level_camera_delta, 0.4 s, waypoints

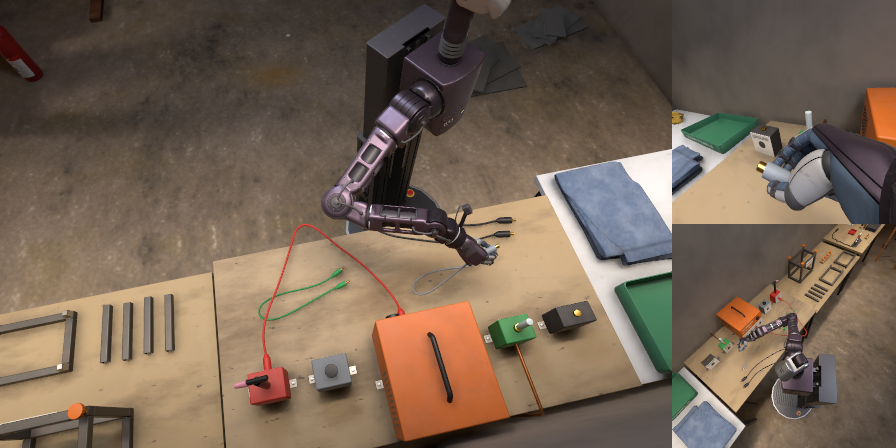R 399 1066 429, 71 65 27, 37 -2 -93, 12, tips 13 25 104, 20 51 105, 5 49 106, -8 34 48, -18 34 44. Base. Camera 2123, -3 90 44, 100 3 0

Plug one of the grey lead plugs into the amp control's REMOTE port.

R462483491505502500488t501519494i499491497m499488494r499501499l500501500 B500500500
